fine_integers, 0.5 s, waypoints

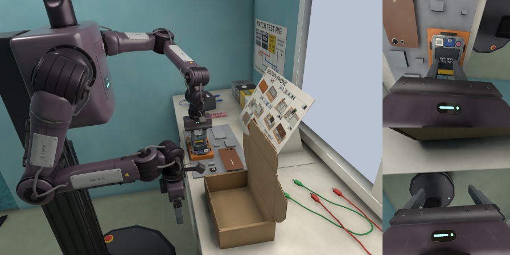R 292 -185 753, 0 0 -100, 0 -100 0, 110. L 426 107 805, 0 0 -100, -100 4 0, 34. Base. Camera 276 -855 1395, 11 88 -47, 98 -17 -8
29185,-18523,75315,31408,1,-26,11000,42622,10710,80467,21725,-22680,-16,3439,0,0,0

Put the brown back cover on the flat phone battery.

29192,-18513,75314,31396,1,-27,11000,44290,9206,82196,21715,-22674,-33,5636,-13,13,-1
